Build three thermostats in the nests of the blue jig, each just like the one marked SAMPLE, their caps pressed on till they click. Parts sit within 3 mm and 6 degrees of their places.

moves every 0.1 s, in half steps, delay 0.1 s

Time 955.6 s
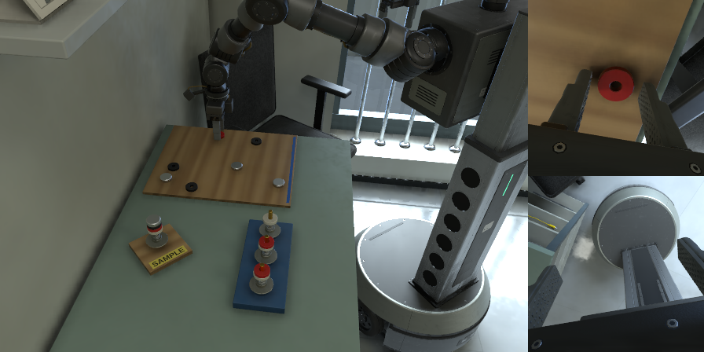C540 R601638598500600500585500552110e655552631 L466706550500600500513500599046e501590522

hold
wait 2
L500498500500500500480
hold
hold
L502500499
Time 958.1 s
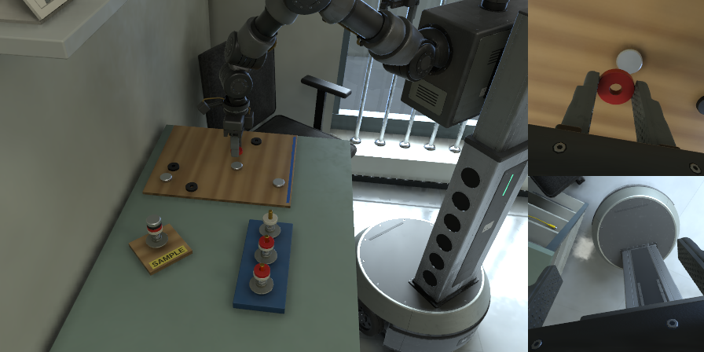C540 R601638598500600500585500552110e655552631 L483688501500600501513500599032e521568485

L537470392
L537470392
L537472392
L537472392e547476472
L536472391
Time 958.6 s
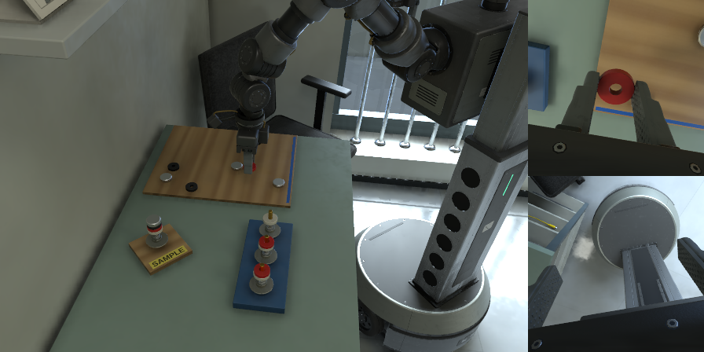C540 R601638598500600500585500552110e655552631 L492681475500600501513500599032e534561475

L537472392
L537472392
L534474398
L532478409
L525484431
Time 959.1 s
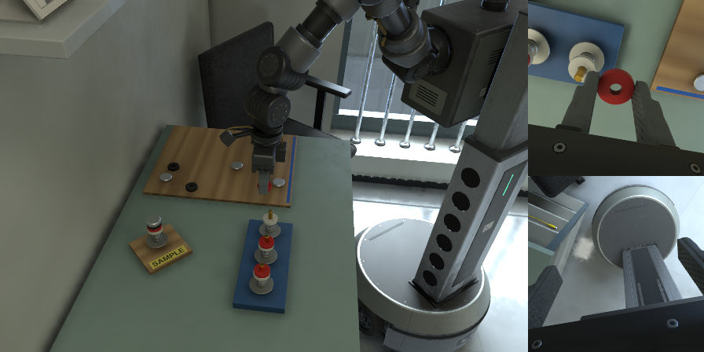C540 R601638598500600500585500552110e655552631 L501675449500600501513499599032e544558468

L516490456
L508494480
hold
hold
hold
hold
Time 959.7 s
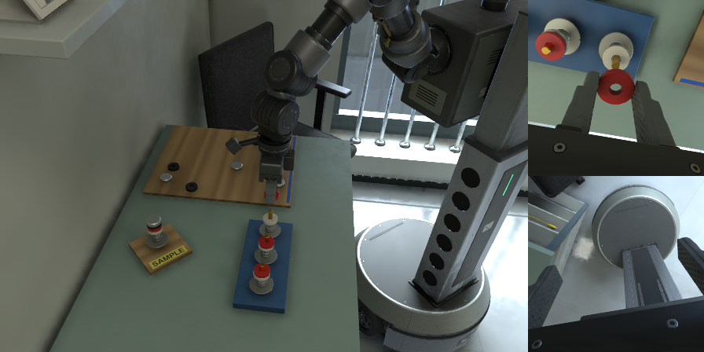C540 R601638598500600500585500552110e655552631 L503673443500600500513500599032e546558467

L500512500
L500526500
L500544500
L500552500
L500546500
L501530502
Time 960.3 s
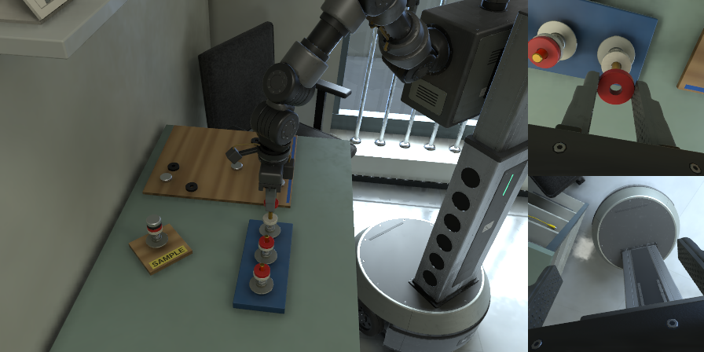C540 R601638598500600500585500552110e655552631 L503683443500600500513500599032e542564463

L501524502
L503526501
L500526500
L500524500
L500516500
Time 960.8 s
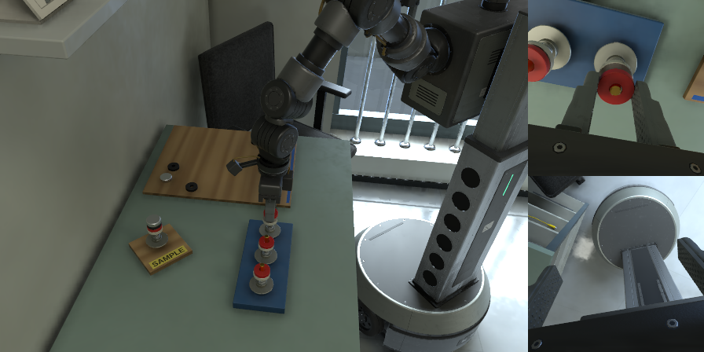C540 R601638598500600500585500552110e655552631 L503689443500600500513500599032e539568461

hold
hold
hold
hold
L500500500500500500511
hold
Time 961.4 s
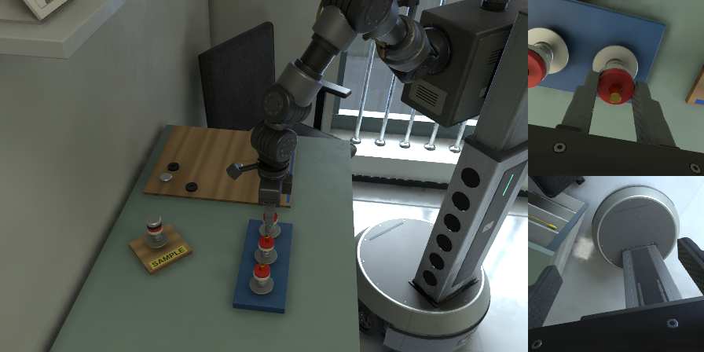C540 R601638598500600500585500552110e655552631 L503690443500600500513500599035e539569461

hold
hold
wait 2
L500486500
L500474500
L496464506
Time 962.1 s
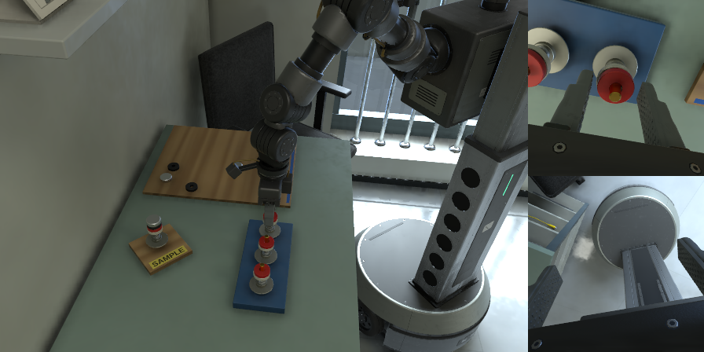C540 R601638598500600500585500552110e655552631 L503688443500600500513500599043e540567462

L484466514
L461476534
L439490553
L421504570
L415512575
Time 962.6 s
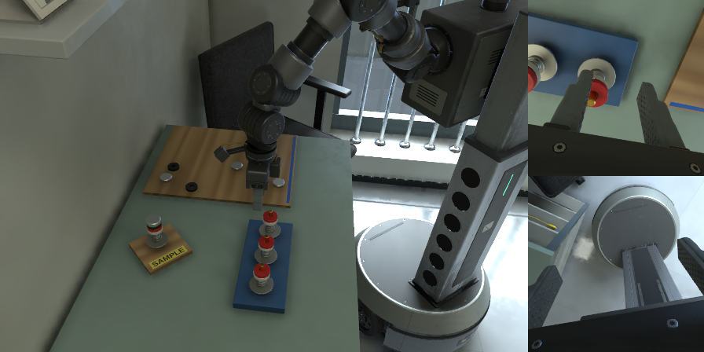C540 R601638598500600500585500552110e655552631 L492683452500600500513500599043e535566467

L412518578
L414520577
L413522577
L413524575
L415528575
